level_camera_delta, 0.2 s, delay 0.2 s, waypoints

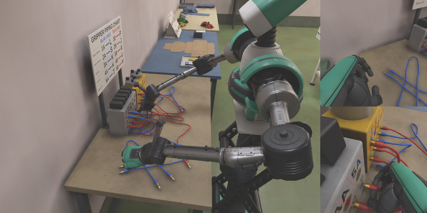R -123 780 1203, -50 86 -7, 24 22 95, 2, tips 17 34 106, 18 56 108, 6 45 62, -10 43 56, -22 42 51. L -83 637 655, 10 87 49, 98 1 -21, 13, tips 18 -27 106, 17 -67 108, 6 -43 74, -10 -40 66, -22 -39 59. Base. Camera 818, 0 53 85, 100 0 0

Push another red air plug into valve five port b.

R497500501500499500498t504522486i505478484m500500499r500500500l501500499 L499500500500500500501t500500500i500500500m500500499r500500500l500500500 B500501500
